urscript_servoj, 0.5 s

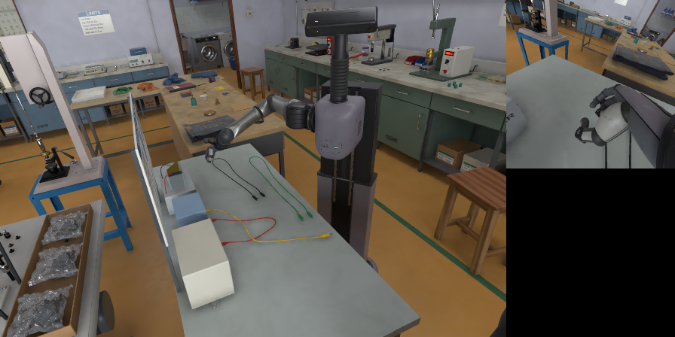R joints 93 135 68 113 33 64 -42, 169 -632 903, 45 -28 -85, -61 -79 -7, 14, tips 14 21 90, 14 58 92, 6 37 62, -8 34 56. Torso joints 793. Base. Camera 1149 366 1606, -70 -51 -49, -54 84 -10
servoj([1.6305, 2.3594, 1.1844, 1.9699, 0.5732, 1.1228, -0.7413])
rq_move(212)
set_thumb([0.014, 0.021, 0.090])
set_index([0.014, 0.058, 0.092])
set_middle([0.006, 0.037, 0.062])
set_ring([-0.008, 0.034, 0.056])
set_torso([0.793])
set_base([0.000, 0.000, 0.0000])

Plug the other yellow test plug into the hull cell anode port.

servoj([1.5636, 2.4480, 1.1677, 2.1419, 0.5126, 0.9849, -0.8246])
rq_move(211)
set_thumb([0.014, 0.021, 0.091])
set_ring([-0.008, 0.033, 0.056])
set_torso([0.794])
